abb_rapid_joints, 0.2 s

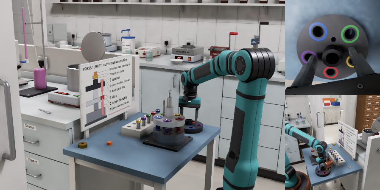R joints 29 -10 121 0 69 30, 472 -231 850, -1 0 -100, 86 50 0, 64. Camera -548 1196 1442, 67 -70 -26, -72 -69 1
MoveAbsJ [29.3,-9.8,121.2,0.1,68.9,30.3], vmax, fine, tool0;
g_MoveTo 63.7;

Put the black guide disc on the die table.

MoveAbsJ [29.4,-9.5,121.9,0.1,67.9,30.3], vmax, fine, tool0;
